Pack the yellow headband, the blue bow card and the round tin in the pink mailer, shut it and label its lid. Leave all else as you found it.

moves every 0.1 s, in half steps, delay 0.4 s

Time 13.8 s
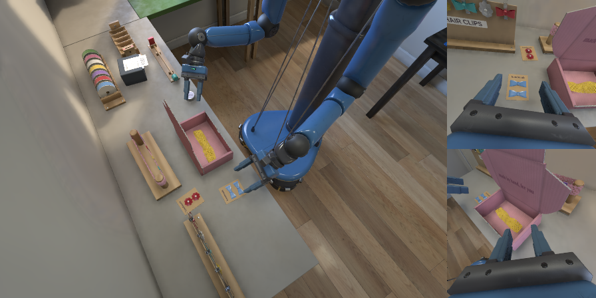C563 R465685404485562423402498518041e546661482 L513699321425558469462500592078e613661397

R490492529498514500500
hold
R500500500
hold
L496502499
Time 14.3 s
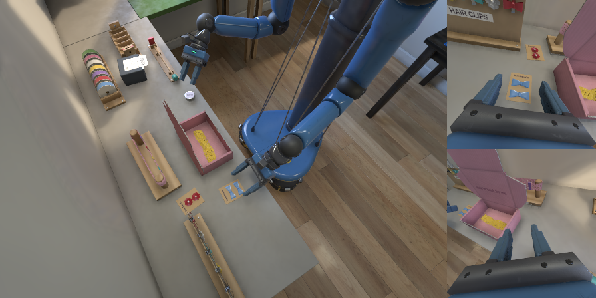C563 R459679421463557427411500546041e556661486 L512704319428557462453500588078e612661396

L479518493
L461536487500502500500
L458548484
L466552485500500500470
L481542489
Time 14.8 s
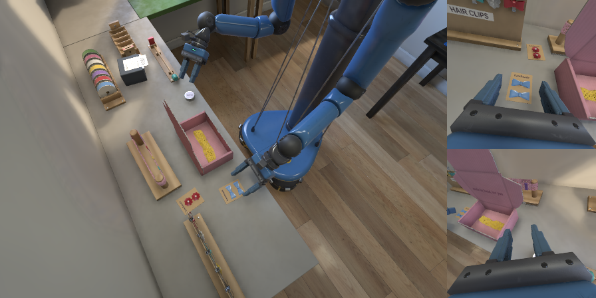C563 R459679422461557428412500547041e557661486 L511705319428557461453500588078e612661396

L493526495
L500512500
hold
L500500500
hold
